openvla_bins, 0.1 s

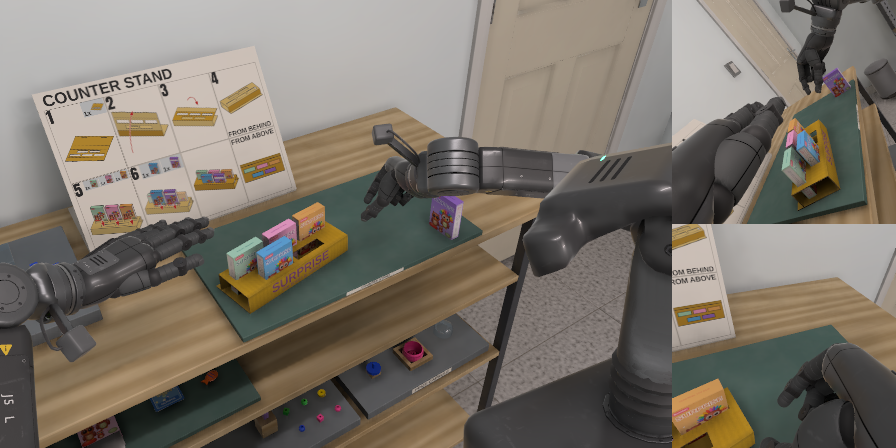R 55 -31 990, -54 61 58, 14 -62 77, 17, tips 15 24 125, 15 70 125, 6 43 74, -10 40 66, -21 39 59. L -223 95 781, 30 47 83, -55 80 -25, 30, tips 55 -104 75, 27 -143 97, 4 -153 102, -17 -142 101, -39 -121 88. Base. Camera 697, 0 -80 -60

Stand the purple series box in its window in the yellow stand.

138 125 132 127 140 137 46 128 128 128 128 128 128 128 128 128 128 128 128 128 128 128 128 128 128 128 128 128 79 128 128 128 128 128 128 128 128 128 128 128 128 128 128 128 128 128 128
